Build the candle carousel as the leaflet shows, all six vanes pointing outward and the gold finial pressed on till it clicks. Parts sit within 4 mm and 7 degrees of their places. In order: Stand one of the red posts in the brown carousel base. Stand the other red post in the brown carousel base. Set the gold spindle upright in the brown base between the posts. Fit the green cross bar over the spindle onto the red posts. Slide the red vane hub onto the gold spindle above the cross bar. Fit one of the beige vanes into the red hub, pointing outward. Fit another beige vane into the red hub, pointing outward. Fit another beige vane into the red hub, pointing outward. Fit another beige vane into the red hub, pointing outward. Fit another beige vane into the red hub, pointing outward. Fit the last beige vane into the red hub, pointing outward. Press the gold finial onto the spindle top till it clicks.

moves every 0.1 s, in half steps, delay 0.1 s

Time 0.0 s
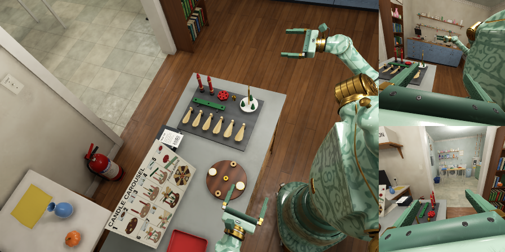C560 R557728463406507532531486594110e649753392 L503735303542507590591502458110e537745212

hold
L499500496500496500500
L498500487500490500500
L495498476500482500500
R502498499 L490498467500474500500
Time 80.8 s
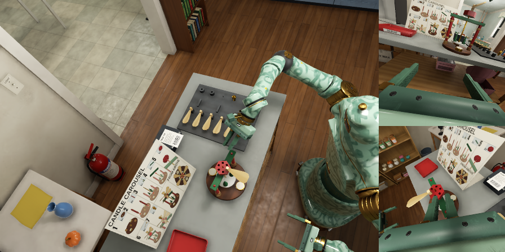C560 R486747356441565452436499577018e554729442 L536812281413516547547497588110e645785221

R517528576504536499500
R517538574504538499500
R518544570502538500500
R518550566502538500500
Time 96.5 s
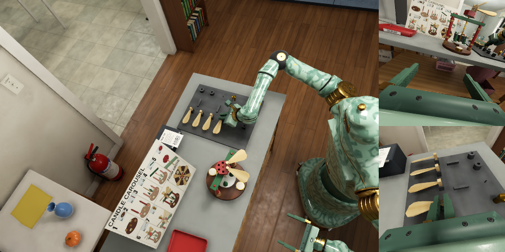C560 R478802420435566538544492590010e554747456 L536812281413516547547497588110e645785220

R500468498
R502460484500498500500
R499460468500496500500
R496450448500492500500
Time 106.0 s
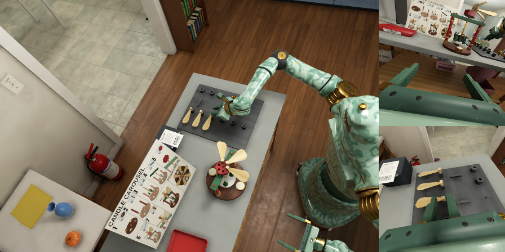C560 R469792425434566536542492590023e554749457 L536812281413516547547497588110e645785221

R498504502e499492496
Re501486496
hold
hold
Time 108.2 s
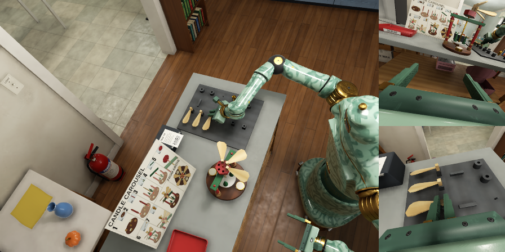C560 R464800427435566537544492590010e552752455 L536812281413516547547497588110e645785221

R505440481500496502500
R509432462500492502500
R510428442498490500500e499456476
R507428424498488500500
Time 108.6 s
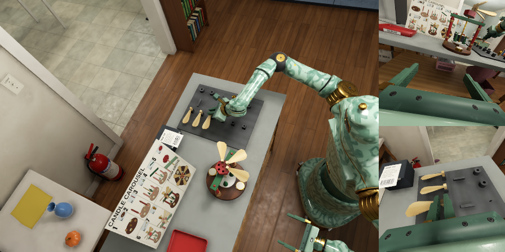C560 R465788421433565535540493591010e553747454 L536812281413516547547497588110e645785221

R504430417498488500500
R500432415498488500500
R496432416498488500500
R496434416498488500500
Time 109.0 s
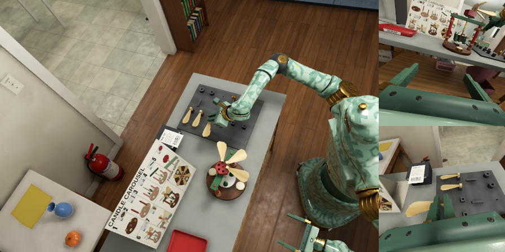C560 R465773403430566528532494595010e551738444 L536812281413516547547497588110e645785221

R494434414498488502500
R494436414498488502500
R495438412498488500500
R499442409498488500500
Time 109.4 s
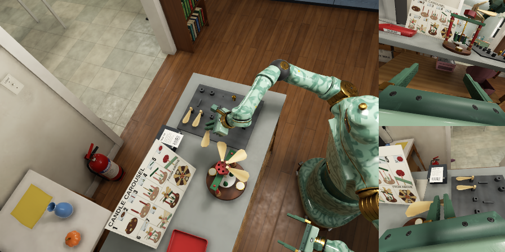C560 R463759384428566521523495597010e548732430 L536812281413516547547497588110e645785220

R504450404498488502500
R512458401496486503500
R520472398496486501500
R525482397498488500500
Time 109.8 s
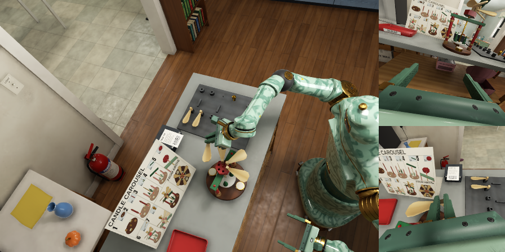C560 R465748362426566512514497599010e548728414 L536812281413516547547497588110e645785221

R532494398498488502500
R536504404498488502500
R537512418498490500500
R533516433498492500500
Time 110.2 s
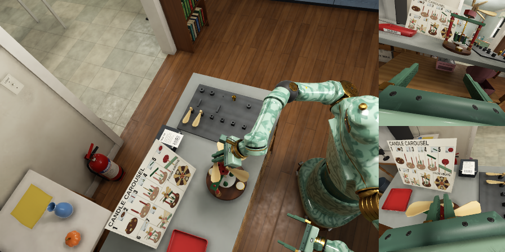C560 R472748340425566505505498600010e550727399 L536812281413516547547497588110e645785220

R526514454498494500500
R516512473498496500500
R508508487
R503502495
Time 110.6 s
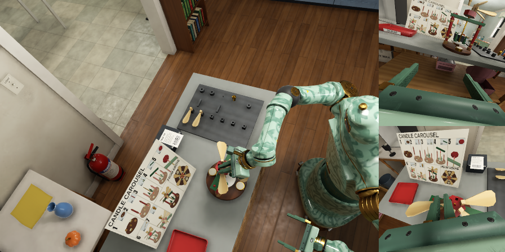C560 R476751331424565501501499600010e550729394 L536812281413516547547497588110e645785221

hold
hold
hold
R502500500
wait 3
R501500508498500502500
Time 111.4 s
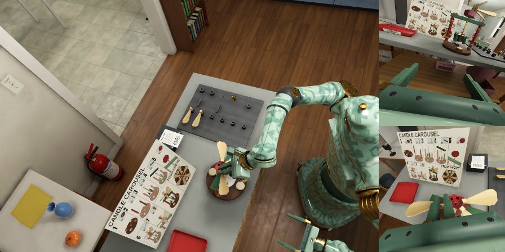C560 R476751331425566501501500600010e551729393 L536812281413516547547497588110e645785221

R504500516497500505500
R505500520495502505500
R504502516495502505500
R503506508
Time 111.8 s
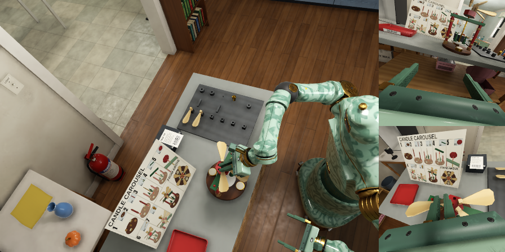C560 R477752334422563500502503600010e550728398 L536812281413516547547497588110e645785221

R500508502
R500510500
R500510500
R500510500
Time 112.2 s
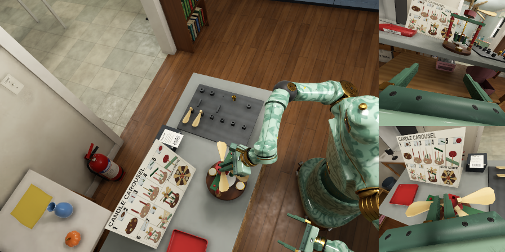C560 R477754334422563500502503600010e549729400 L536812281413516547547497588110e645785221

R500514500
R500516500
R500516500
R502510500
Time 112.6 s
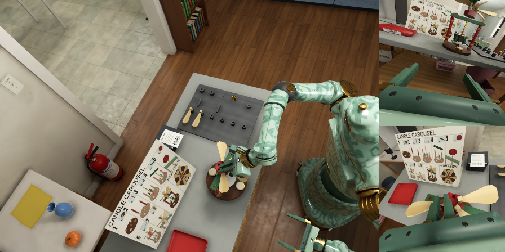C560 R477757334422563500502503600010e548730400 L536812281413516547547497588110e645785221

hold
hold
hold
R500498502500492502500
R502498500500484502500
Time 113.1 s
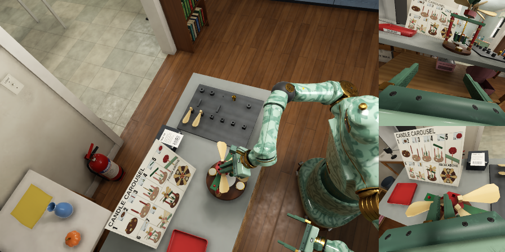C560 R477758334422563500502503600010e548731400 L536812281413516547547497588110e645785221

R504496499500478500500
R506496499498472500500
R506496499498468500500
R506498501500466500500
